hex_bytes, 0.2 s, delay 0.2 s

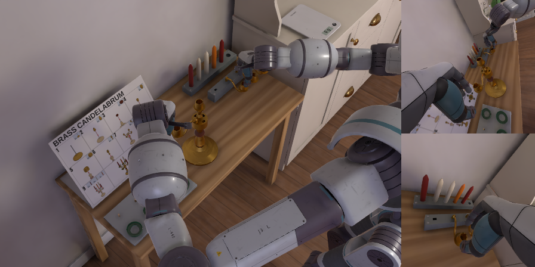R 170 1364 1332, -5 100 3, -18 -4 98, 42, tips 21 27 153, 30 89 155, 6 90 154. L -111 1173 903, 1 100 0, -3 0 -100, 37, tips 21 -29 153, 30 -86 154, 6 -87 154. Base. Camera 1485, 0 79 61, 100 1 0

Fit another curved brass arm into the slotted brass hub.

7EC8128458067E2800A4F800800800800800800800800800800800800800800800B07800800800800800800800800800800800800
